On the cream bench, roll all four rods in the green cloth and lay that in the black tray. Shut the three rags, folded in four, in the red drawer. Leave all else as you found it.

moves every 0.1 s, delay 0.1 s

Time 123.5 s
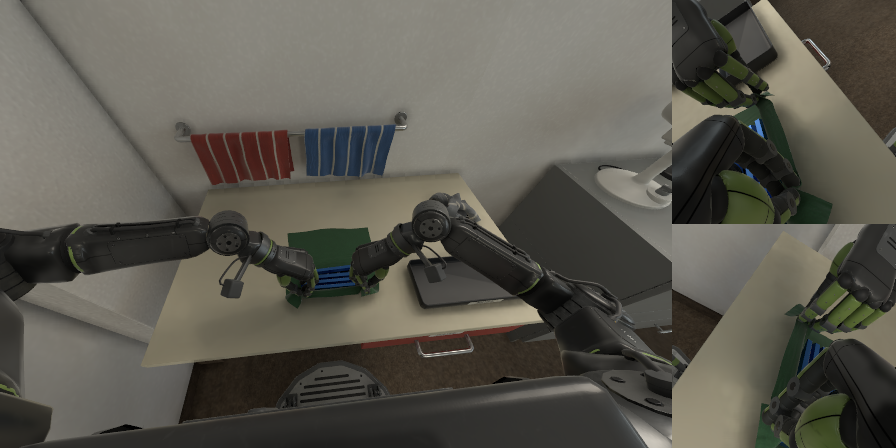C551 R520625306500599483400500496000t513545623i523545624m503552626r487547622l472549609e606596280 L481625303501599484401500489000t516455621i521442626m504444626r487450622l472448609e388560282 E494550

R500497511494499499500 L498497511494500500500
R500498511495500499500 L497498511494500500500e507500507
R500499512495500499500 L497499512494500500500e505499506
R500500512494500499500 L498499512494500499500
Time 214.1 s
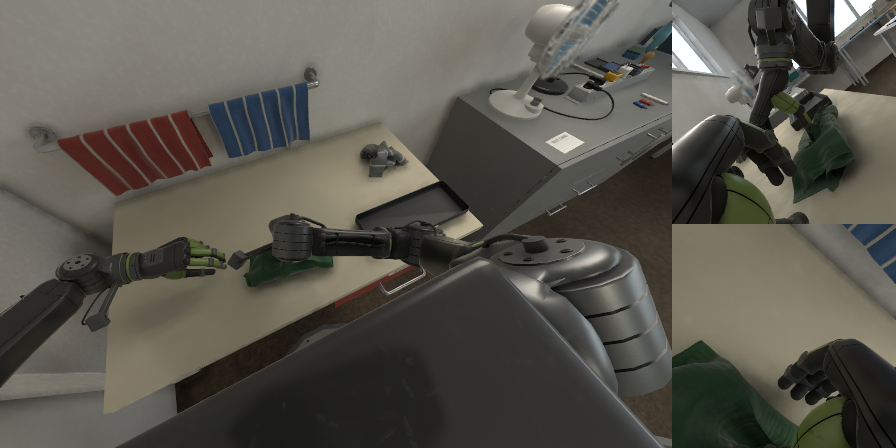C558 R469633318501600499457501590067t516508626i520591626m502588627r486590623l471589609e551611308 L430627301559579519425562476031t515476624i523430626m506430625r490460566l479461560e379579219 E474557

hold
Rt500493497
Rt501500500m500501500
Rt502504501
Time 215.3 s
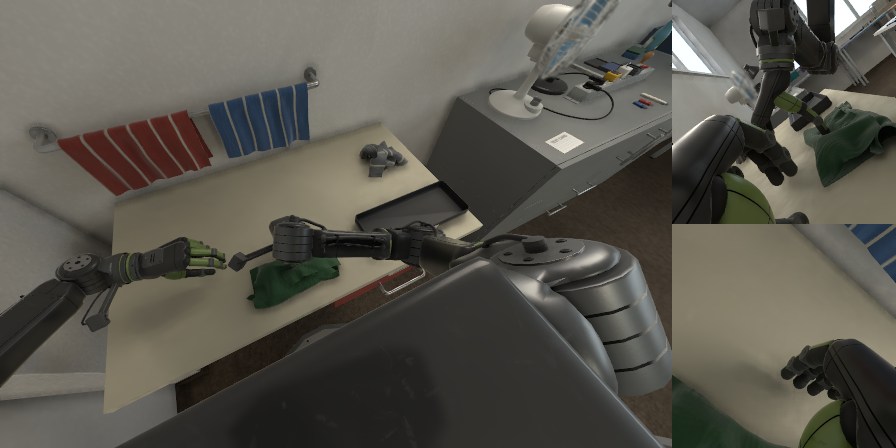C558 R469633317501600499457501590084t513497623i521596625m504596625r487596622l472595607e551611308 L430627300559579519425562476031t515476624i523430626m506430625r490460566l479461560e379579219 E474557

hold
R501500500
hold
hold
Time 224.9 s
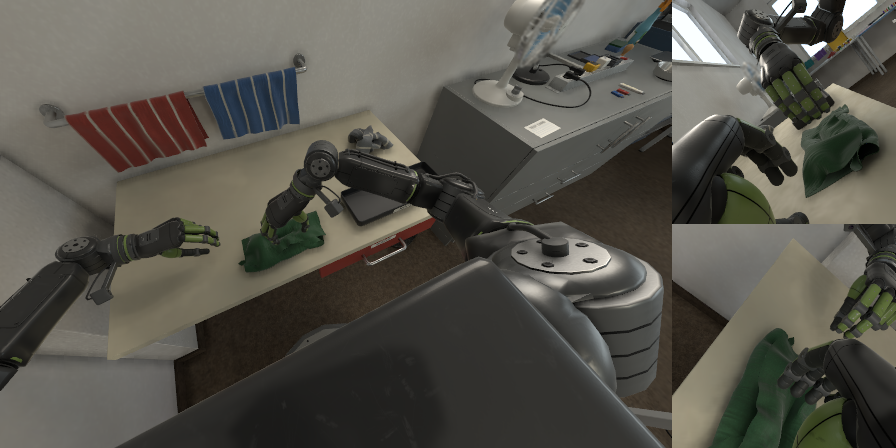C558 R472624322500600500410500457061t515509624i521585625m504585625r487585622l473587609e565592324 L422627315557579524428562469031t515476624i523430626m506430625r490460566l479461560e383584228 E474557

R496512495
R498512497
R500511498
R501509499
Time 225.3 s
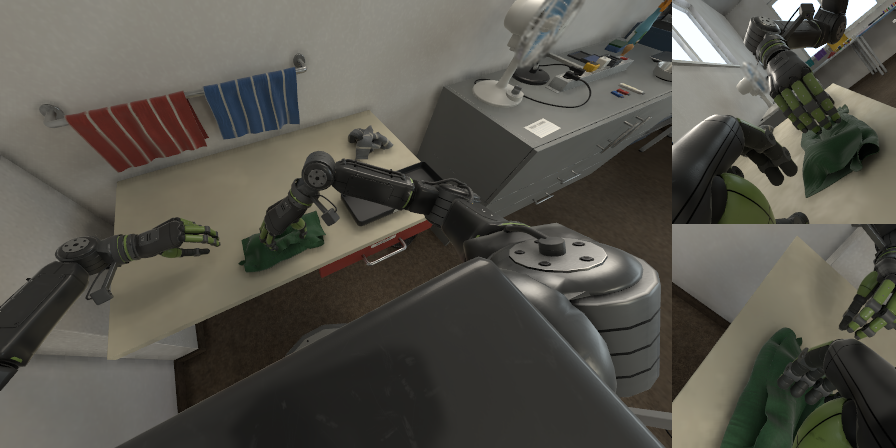C558 R471630321499600499410499457061t515509624i521585625m504585625r487585622l473587609e564594322 L422627315557579524428562469031t515476624i523430626m506430625r490460566l479461560e383584228 E474557

R501505499
R501502500
hold
hold
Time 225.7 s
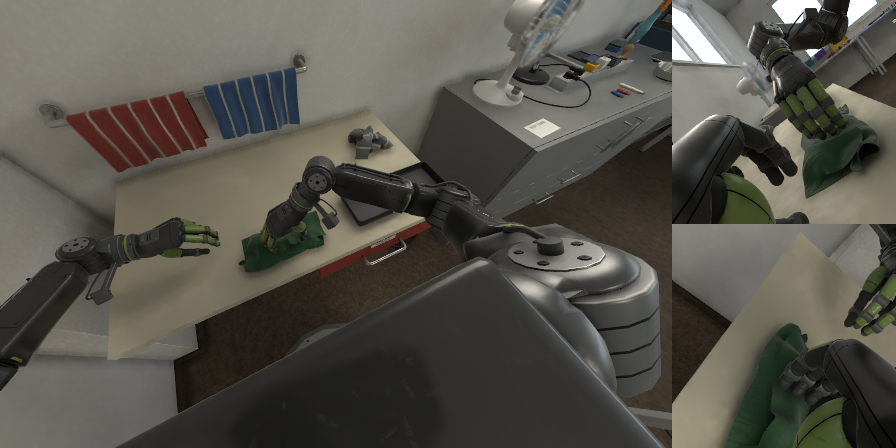C558 R471632321499600499410499457061t515509624i521585625m504585625r487585622l473587609e564595322 L422627315557579524428562469031t515476624i523430626m506430625r490460566l479461560e382584228 E474557

hold
Rt500505500i500494500m500494500r500494500l500495500
Rt500511500i500488500m500488500r500488500l500489500
Rt500511500i500488500m500488500r500488500l500489500
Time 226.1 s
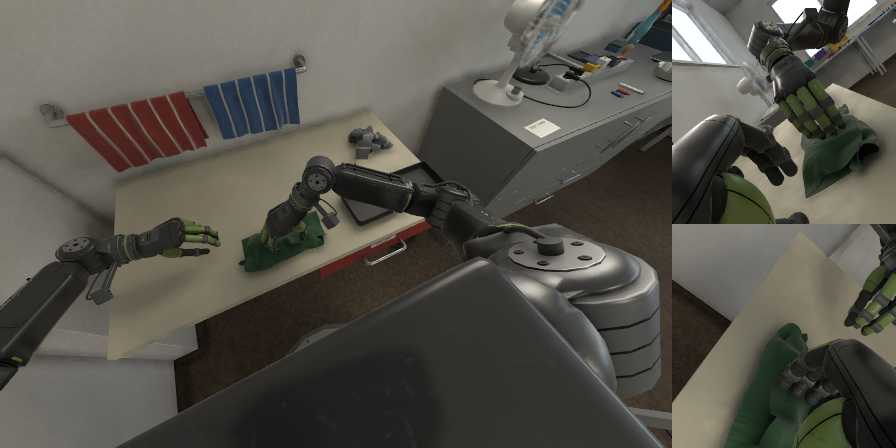C558 R471632321499600499410499457056t515511624i521582625m504582625r487582622l473584610e564595322 L422627315557579524428562469031t515476624i523430626m506430625r490460566l479461560e383584228 E474557

Rt500511500i500488500m500488500r500488499l500490500
Rt501509500i500495500m500495500r500494499l500496500
Rt501503500i500496500m500495500r500495500l500496500
Rt501504500l500497500
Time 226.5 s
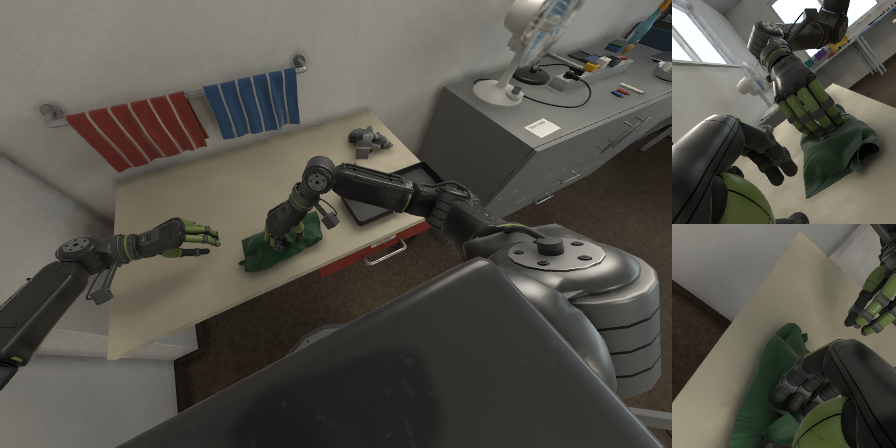C558 R471632321499600499410499457031t515523625i521569625m504570625r487569621l473573609e564595322 L422627315557579524428562469031t515476624i523430626m506430625r490460566l479461560e382584228 E474557

Rt500504499i500497500m500498500r500494500l500493500
Rt501513497i500493499m500497499l500493500
Rt502518495i499490498m500495499r500495500
Rt501513497i499493498r500497500l500497500
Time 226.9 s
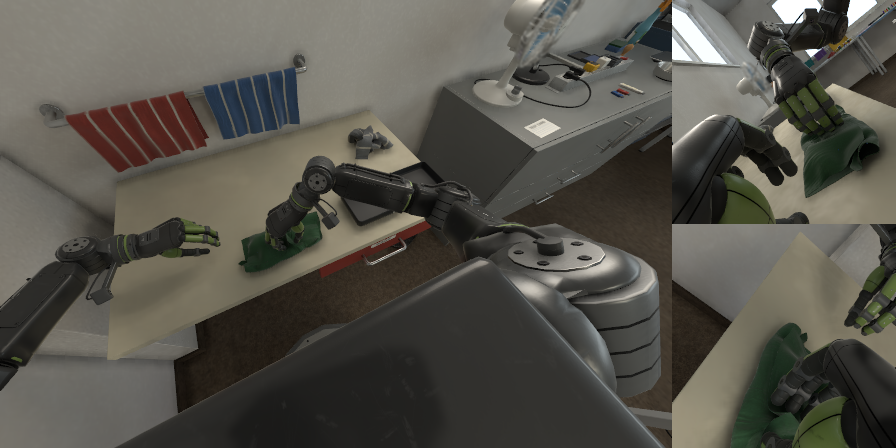C558 R471632321499600499410499457020t515530623i521564625m504567625r487564621l473566610e564595321 L422627315557579524428562469031t515476624i523430626m506430625r490460566l479461560e383584228 E474557

Rt500504499i500497499r500497500l500497500
Rt499496502i500501501r500497500l500497500
Rt499494502r500497500l500497500
Rt500495502
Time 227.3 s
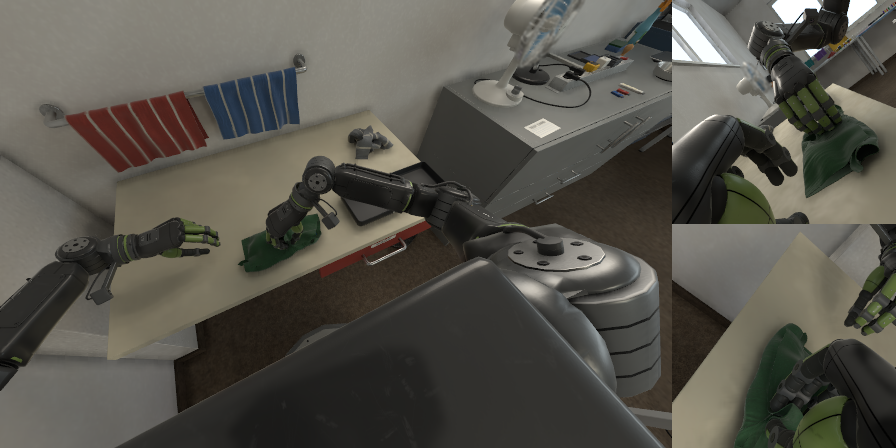C558 R471632321499600499410499457010t516537622i521560624m504563624r487560622l473562610e565595321 L422627315557579524428562469031t515476624i523430626m506430625r490460566l479461560e382584228 E474557

Rt500496501r500498500l500498500
Rt500497501m500499501
Ri500501501
Rt500498501r500499500
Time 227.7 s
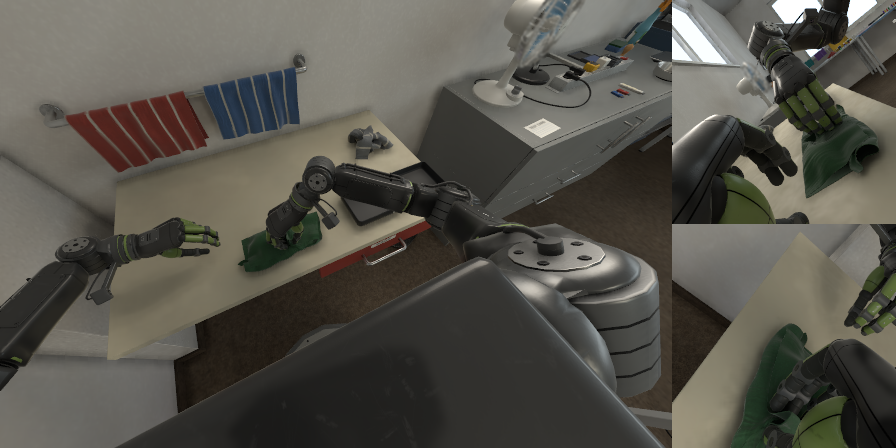C558 R471632321499600499410499457014t515532623i520560625m504563625r487558622l473560610e565595321 L422627315557579524428562469031t515476624i523430626m506430625r490460566l479461560e383584228 E474557

Rl500499500
Ri501500500m500499500r500498500l500498500
hold
Ri500499500r500498500
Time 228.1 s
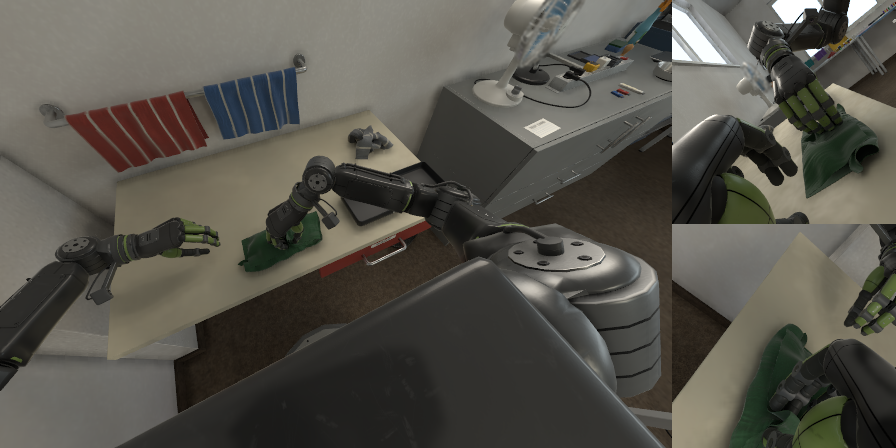C558 R471632321499600499410499457015t515531624i521561625m504562625r487557622l473559610e565595322 L422627315557579524428562469031t515476624i523430626m506430625r490460566l479461560e382584228 E474557

hold
hold
Rt500504499i500498499m500498499l499499500
Rt501511497i500495498m500496499
Rt502518494i500491497m500495498
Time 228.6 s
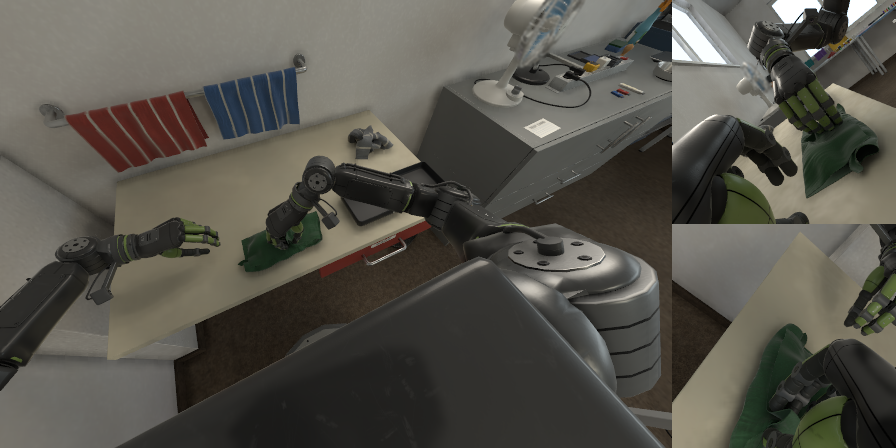C558 R471632321499600499410499457014t515531624i521560625m504561625r487555622l473558609e565595322 L422627315557579524428562469031t515476624i523430626m506430625r490460566l479461560e383584228 E474557

Rt502518493i500491497m500495498
Rm500496498r500499500
Rt501512496i499493498m500496499l500499500
hold
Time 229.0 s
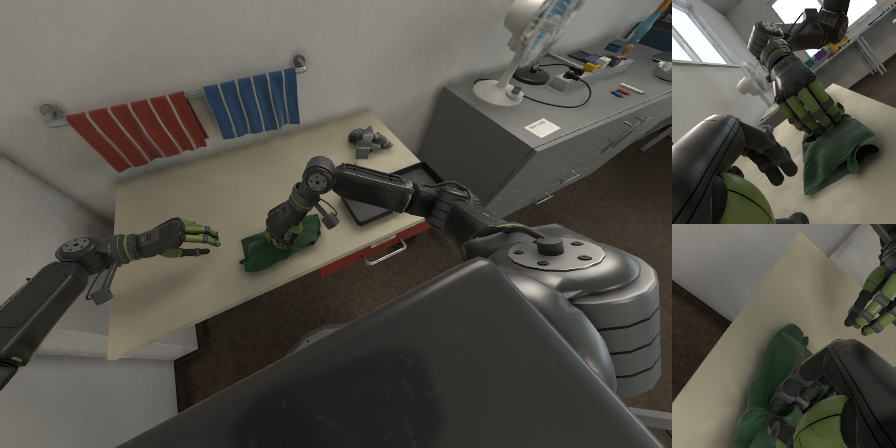C558 R471632321499600499410499457001t516541621i521556624m504557624r487555622l472557609e565595321 L422627315557579524428562469031t515476624i523430626m506430625r490460566l479461560e383584228 E474557

Rt501513495i499492497r500498500
Rt501514495i500491497m500495499r500498500l500498500
hold
Ri500490497r500498500
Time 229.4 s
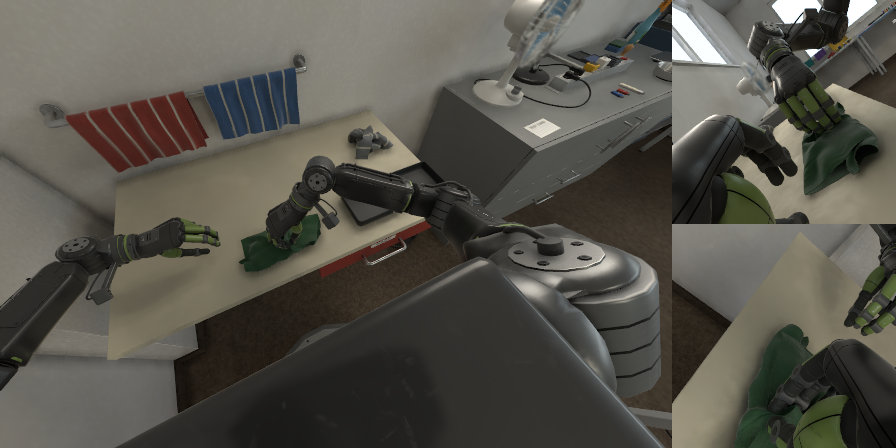C558 R471632321499600499410499457000t516541622i520556624m504557624r487554622l472556610e564595322 L422627315557579524428562469031t515476624i523430626m506430625r490460566l479461560e382584228 E474557

Rt501515494m500495498r500498500l500498500
Ri499489496r500497499
Rm500494498
hold
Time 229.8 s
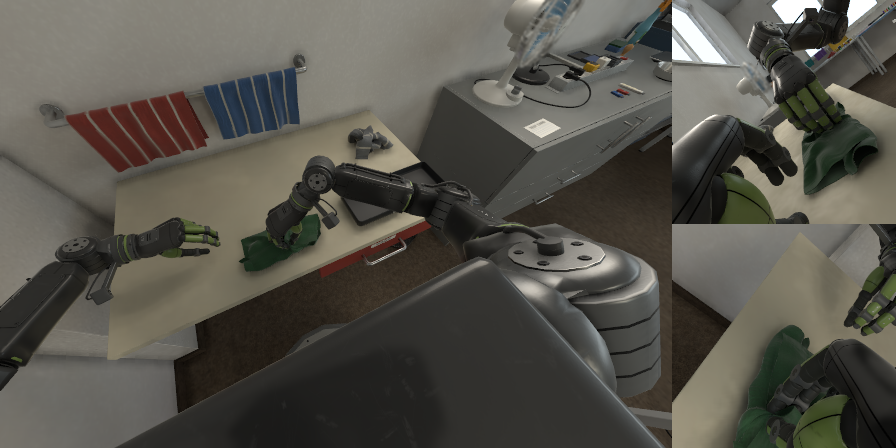C558 R471632321499600499410499457000t516541622i521556625m504556625r487553622l472553610e564595322 L422627315557579524428562469031t515476624i523430626m506430625r490460566l479461560e383584228 E474557

hold
Rt502516494
hold
R501497500l500499500
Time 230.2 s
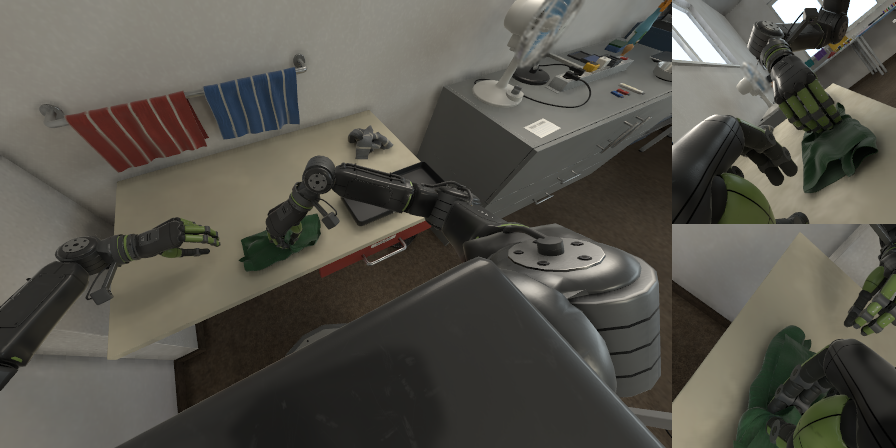C558 R471632321499600499410499457000t516541623i521556625m503555625r487552622l472553610e564595322 L422627315557579524428562469031t515476624i523430626m506430625r490460566l479461560e382584228 E474557

R500491501i499488496
R500486501501500500500
R500483501t502517493r500498500
R500485501m501494497
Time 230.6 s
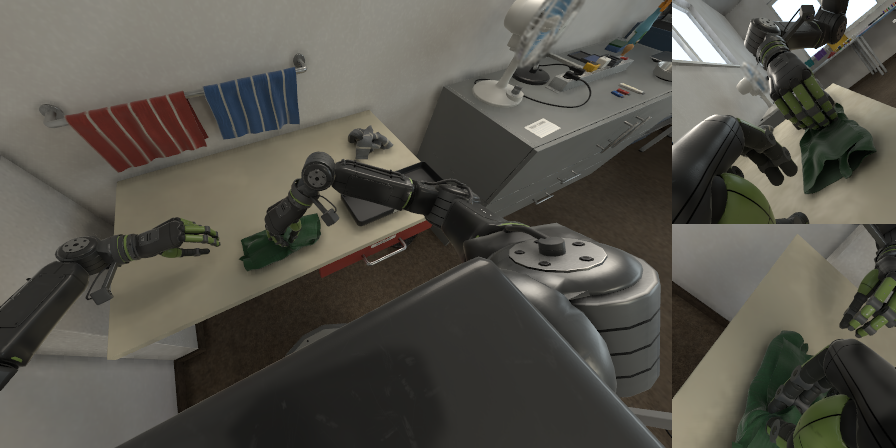C558 R471629321499600500410499457000t516540623i520555625m503555625r487552622l472552610e564594322 L422627315557579524428562469031t515476624i523430626m506430625r490460566l479461560e382584228 E474557

R500491501i500488495l500499500
hold
hold
hold
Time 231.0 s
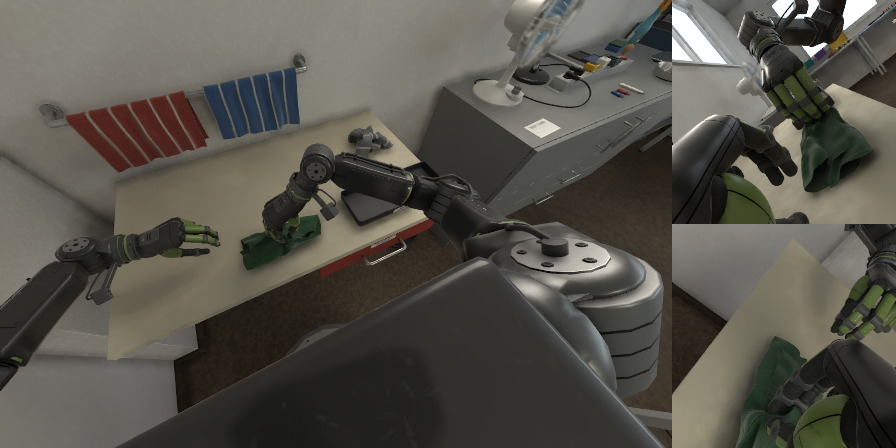C558 R470625322499600500410499457000t516540623i520555625m504555625r487551622l472551610e563593324 L422627315557579524428562469031t515476624i523430626m506430625r490460566l479461560e383584228 E474557

hold
R500500502499500501500 L505498499t500497500i500504500m500503500
R499500505498500504500 L509497498500500501500t500495500i500506500m500505500
R498500507497500507500 L514496498500499501500i500506500
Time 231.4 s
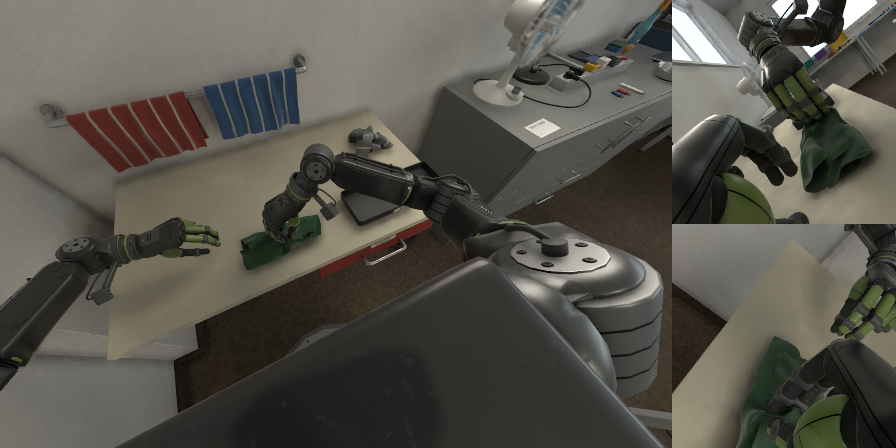C558 R470625322499600499410499457000t516540623i521555625m504555625r487551622l472551610e563593324 L422627315557579524428562469030t515476624i523430626m506430625r490460566l479461560e383584228 E474557

R498501510496500508500 L519494497500499501500t500496500i500506500m500505500
R498502512495500510500 L523493496500499501500t500497500i500506500m500505500
R497503512495500512500 L525493496500499501500t500497500i500506500m500505500
R497504513495500512500 L526493496500499501500t500497500i500506500m500505500
